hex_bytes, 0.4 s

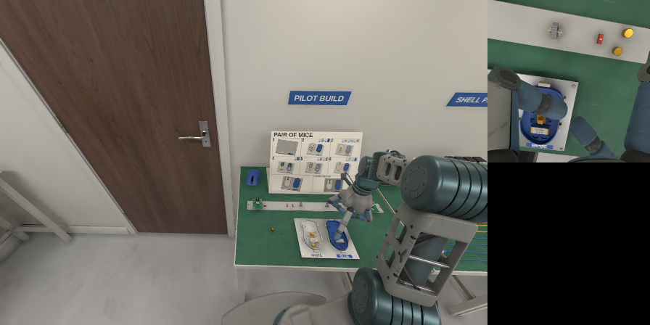R 410 652 435, 0 100 0, 79 0 -61, 12, tips 0 -15 128, 124 0 138, 0 16 127, -124 0 138. Base. Camera 707, 0 64 76, 100 0 0

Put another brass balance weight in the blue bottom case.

C417B78478077F9BD6EC7800800800800800800800800800800800800800800800
